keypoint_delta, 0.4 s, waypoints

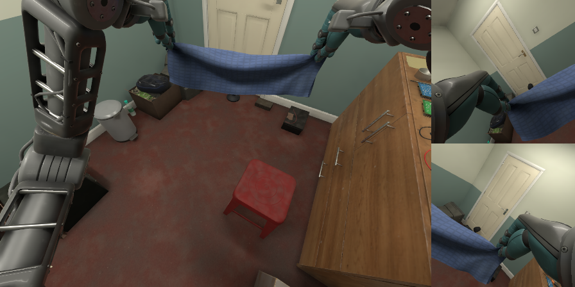R 234 168 371, 6 91 41, 12 -41 90, 0, tips 12 38 125, 22 50 126, 4 53 128, -13 47 122. L -114 162 416, 6 90 43, -13 43 -89, 0, tips 19 -39 125, 22 -54 127, 5 -42 123, -13 -47 122. Base. Head 8 55. Camera 1321, 0 82 57, 100 0 0

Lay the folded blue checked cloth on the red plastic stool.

R500500500500500500500500500t510547471i495471484m501481490r500501500 L500500500500500500500500500t503454471i496531484m501508494r500500500 B500500480 E500500
